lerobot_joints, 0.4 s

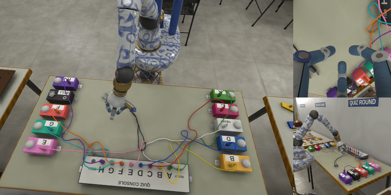R joints 18 30 10 111 -42 27 90, 553 -140 124, 27 -27 -92, 39 -85 36, 30, tips 0 -23 146, 21 11 146, -20 12 147. Torso joints 525. Base. Camera 857 23 844, -49 -1 -87, -7 100 3
{"j1.pos": 18.1, "j2.pos": 29.7, "j3.pos": 10.4, "j4.pos": 110.9, "j5.pos": -42.3, "j6.pos": 27.3, "j7.pos": 90.0, "grip.pos": 21, "thumb_x.pos": 0.0, "thumb_y.pos": -23.1, "thumb_z.pos": 146.4, "index_x.pos": 20.6, "index_y.pos": 11.3, "index_z.pos": 146.1, "middle_x.pos": -20.0, "middle_y.pos": 11.6, "middle_z.pos": 146.7, "t1.pos": 525.5, "forward.pos": 0.0, "left.pos": 0.0, "turn_left.pos": 0.0}

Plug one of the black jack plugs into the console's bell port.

{"j1.pos": 35.4, "j2.pos": 28.8, "j3.pos": 23.1, "j4.pos": 113.0, "j5.pos": -32.8, "j6.pos": 32.5, "j7.pos": 58.7, "grip.pos": 21, "thumb_x.pos": 0.0, "thumb_y.pos": -23.8, "thumb_z.pos": 146.4, "index_x.pos": 20.5, "index_y.pos": 11.2, "index_z.pos": 146.1, "middle_x.pos": -20.4, "middle_y.pos": 11.3, "middle_z.pos": 146.7, "t1.pos": 525.5, "forward.pos": 0.0, "left.pos": 0.0, "turn_left.pos": 0.0}
